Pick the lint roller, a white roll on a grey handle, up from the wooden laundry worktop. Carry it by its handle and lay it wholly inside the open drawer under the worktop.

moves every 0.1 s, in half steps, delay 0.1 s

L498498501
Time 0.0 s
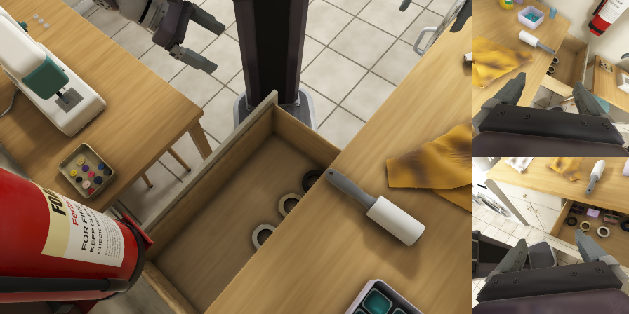C566 R479634369575566490485501401094e429527368 L582625371454557432412482545094e616524409

R498504501 L498504501
R499516503e498518501 L499516503e500518500
R499532503e500534500 L501532502e500534500
R500546500e499546498 L500546500e504548498
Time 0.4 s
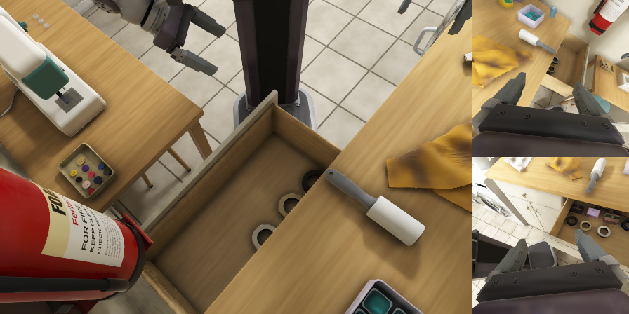C566 R479637369575566490485501401094e428528367 L582628371454557432412482545094e617526409

R500550500e498552496 L498550501e505552497
R500544500e500546500 L498544501e500546500
R498542501e500544500 L500542500e498544501
R499544503e500544500 L499542503e500544500
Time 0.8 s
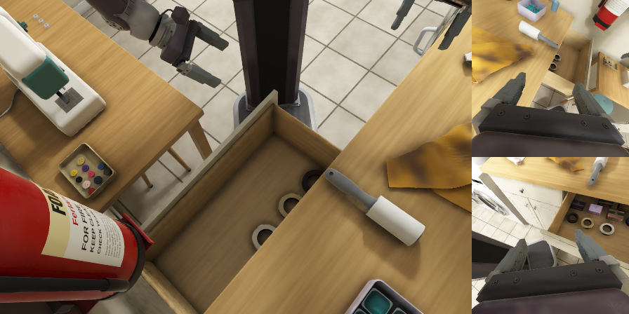C566 R479647369575566490485501401094e428539367 L582638371454556432412482545094e617536409

R499536503e502536504 L499536503e496536502
R499520503e504520507 L499522503e492522502
hold
hold
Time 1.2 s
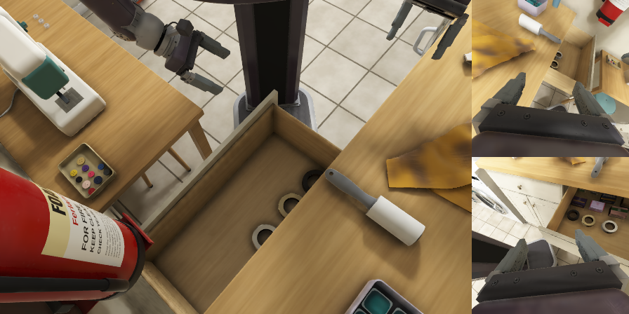C566 R479654369575566490485501401094e429546368 L582645371454557432412482545094e617544409

R500500500 L500498500
hold
hold
R524498478502506504500
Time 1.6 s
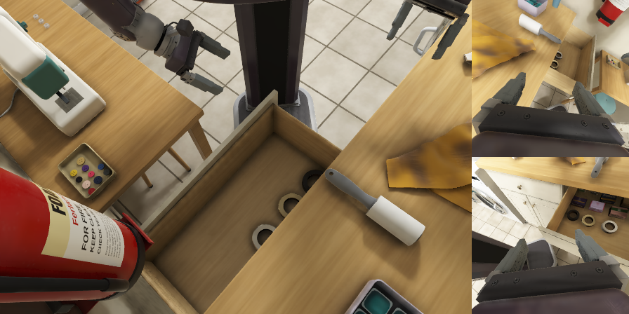C566 R479654369575566490485501401094e429546368 L582645371454557432412482545094e616544409

R549498451505512509492
R565498436507516512500
R572496427507518512484
R575494424504520512500
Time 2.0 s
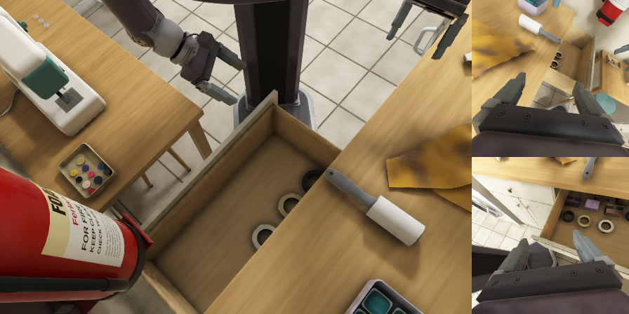C566 R490654358569571486476504403076e444543363 L582645371454557432412482545094e616544409

R574494422504520512490
R572494423504520512500
R572494423503520510491
R574496422503522510500
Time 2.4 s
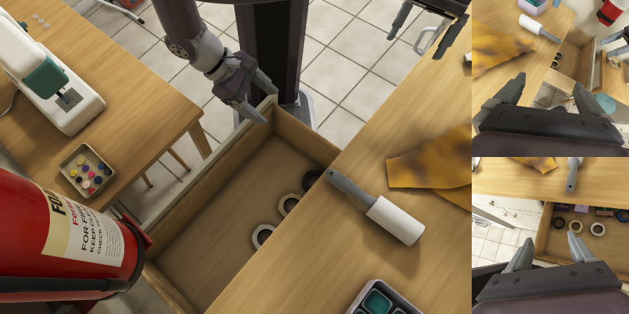C566 R509653340558579480461505408058e472538362 L582645371454557432412482545094e616544409

R574498422501522511494
R575500424501522511500
R574504422500522509500
R572510423500522509500
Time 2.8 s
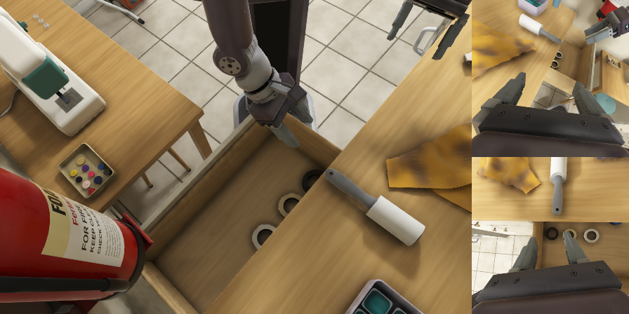C566 R524654325549583474448504415052e484539362 L582645371454557432412482545094e616544409

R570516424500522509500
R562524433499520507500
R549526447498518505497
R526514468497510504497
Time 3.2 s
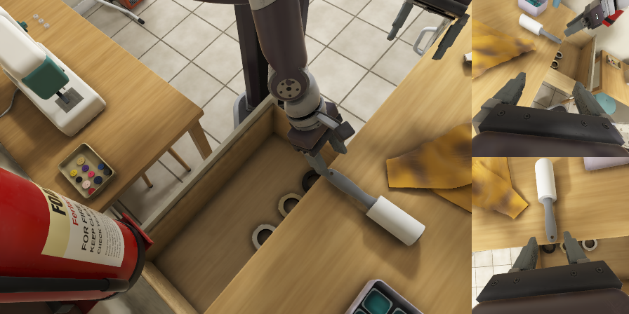C566 R538660311540586469436502423052e496547360 L582645371454557432412482545094e616544409

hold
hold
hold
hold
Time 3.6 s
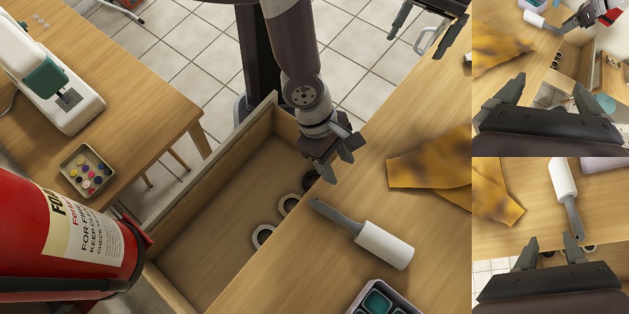C566 R540661308538587467434500425049e499550359 L582645371454557432412482545094e616544409

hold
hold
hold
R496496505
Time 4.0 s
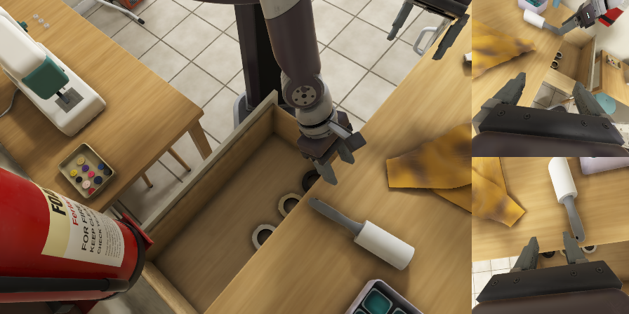C566 R541661308538587467434500425049e499550359 L582645371454557432412482545094e616544409

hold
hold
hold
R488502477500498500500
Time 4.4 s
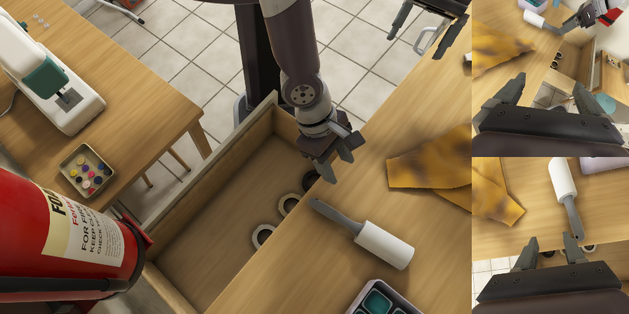C566 R540661308538587467434500425049e499550359 L582645371454557432412482545094e616544409

R474508452500494500500
R467514434500486500500
R467520429497482499500
R481538444498486501500
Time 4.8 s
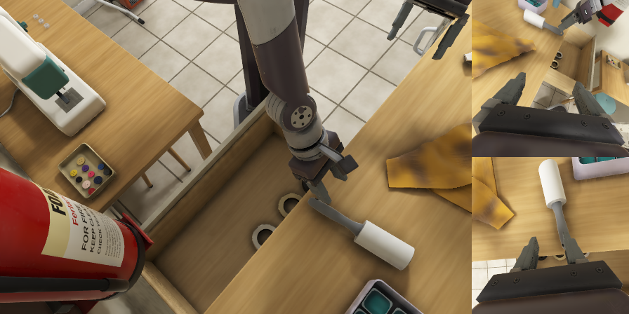C566 R536663298540587470440500420049e495554353 L582645371454557432412482545094e616544409

R501554463
R514552479499498498500
R514542488
R510530493
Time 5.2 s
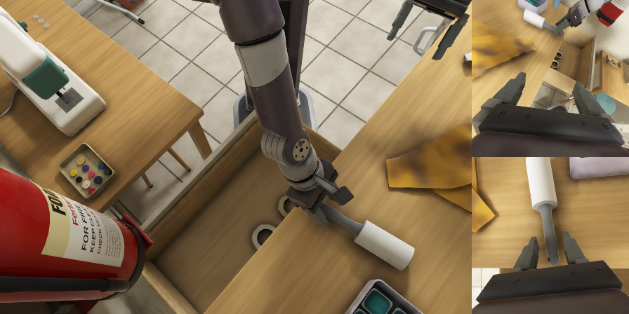C566 R536674290541587472444501417049e493568348 L582645371454557432412482545094e616544409

R505518497
R502506499
hold
R499498503
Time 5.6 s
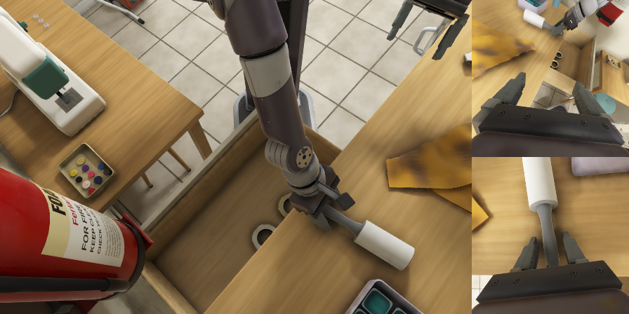C566 R537678289542587472444500417049e494574347 L582645371454557432412482545094e616544409

R499498503498500501460
R499498503500500500460
R496498502500500500468
R496498502
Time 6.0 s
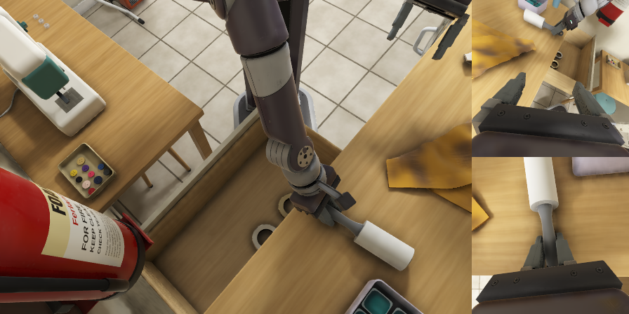C566 R537678289541587472444500417026e494573347 L582645371454557432412482545094e616544409

hold
hold
R498484501
R498466501
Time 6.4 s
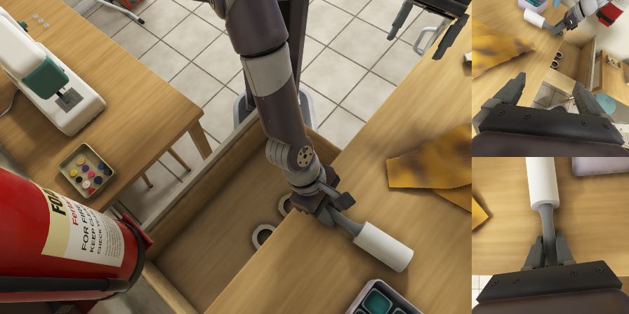C566 R537678289541587472444500417025e494573347 L582645371454557432412482545094e616544409

R496446505
R491434509500502500500
R485430510499514498500 L497498504
R480434513499526498500
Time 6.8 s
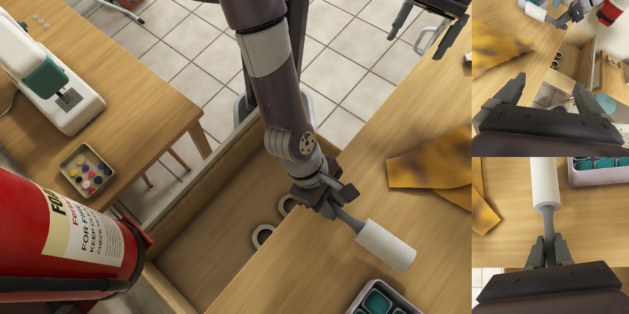C566 R536666290540587471442500419022e494564349 L582645371454557432412482545094e616544409

R475448518500528500500
R477462517500524500500
R485480510500514500500
hold
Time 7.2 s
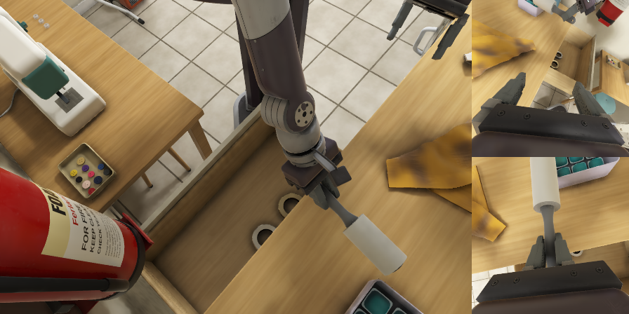C566 R532656292534587464428500431022e493552354 L582645371454556432412482545094e616544409

R496498502
R497496499499500498500
R498496501
hold
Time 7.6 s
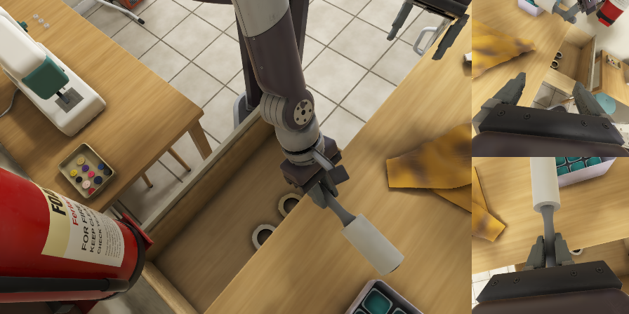C566 R531656293534587464427500432022e493551354 L582645371454557432412482545094e616544409

hold
hold
hold
R499496498
R499494498
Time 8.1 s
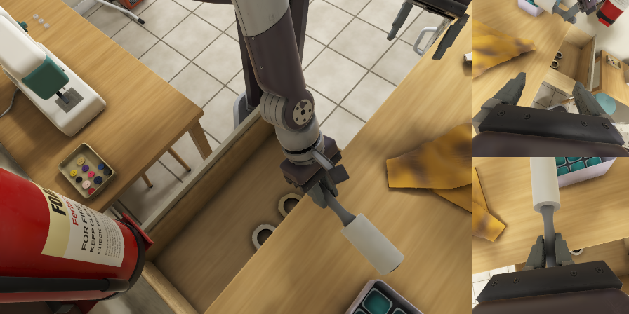C566 R532656293534587464427500432022e493551354 L582645371454557432412482545094e616544409

hold
hold
hold
R485486510499512498500
R471476518499524498500
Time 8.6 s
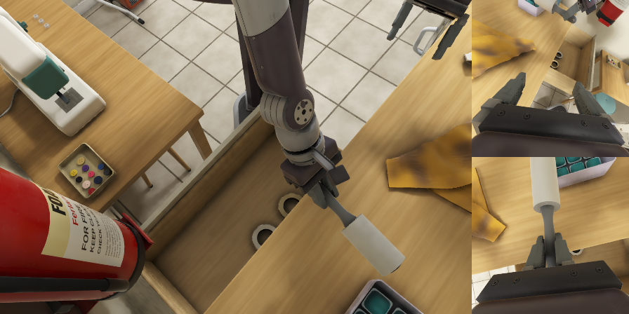C566 R532656292534587464427500432022e493551354 L582645371454557432412482545094e616544409

R463474524499530498500
R459480529500532500500
R454486534500534500500
R454492536500536500500
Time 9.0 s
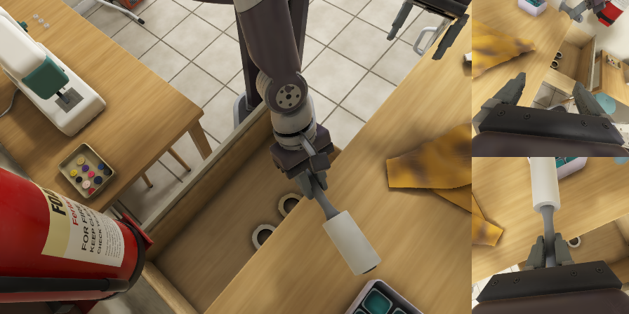C566 R525651296526586457414500449022e491545359 L582645371454557432412482545094e616544409

R454496534500536500500
R453500532500536500500
R454502529500536500500
R456502528497536499500
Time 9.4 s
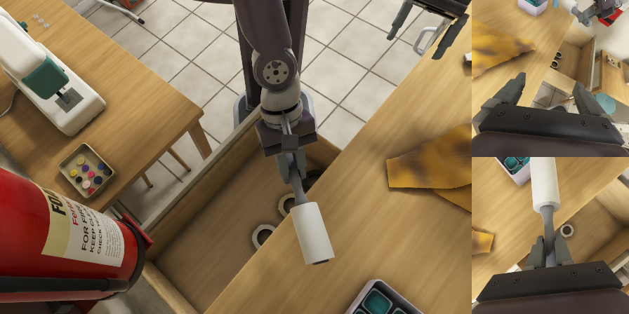C566 R515651303513587452403500474022e488545370 L582645371454557432412482545094e616544409

R457504530497536499500
R457508530500536500500
R456514528500536500500
R458520527500536500500
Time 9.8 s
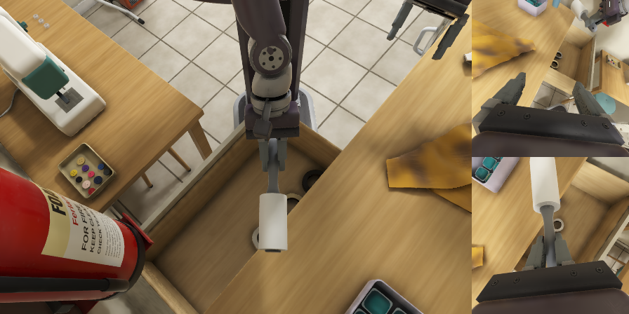C566 R505652309500587450400500501022e485547377 L582645371454557432412482545094e616544409

R461526525498536501500
R465532523498536501500
R470540521499536498500
R474546519499536498500
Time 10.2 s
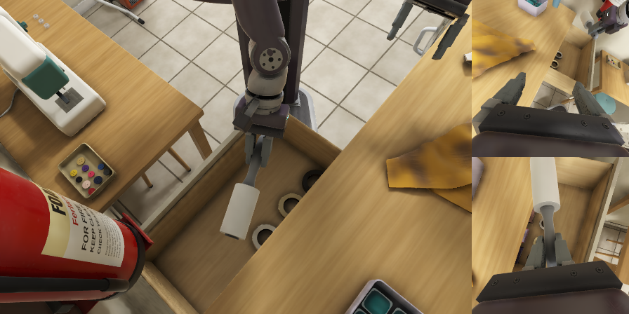C566 R497658314485586452404500529022e485552380 L582645371454557432412482545094e616544409

R478554514500536500500
R485558510498536501500
R490570507497530499500
R495580503499522498500
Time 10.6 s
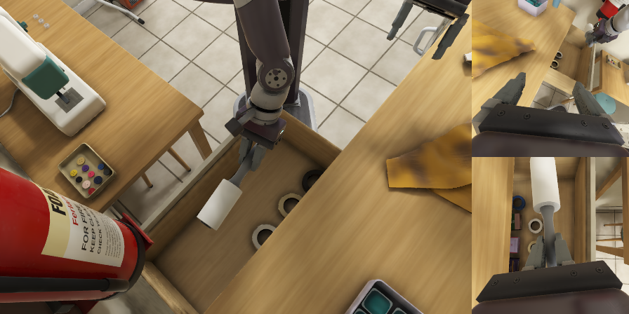C566 R492670317472587458416500555022e489562376 L582645371454557432412482545094e616544409

R496590502
R500598500497502499500
R500604500
R500602500
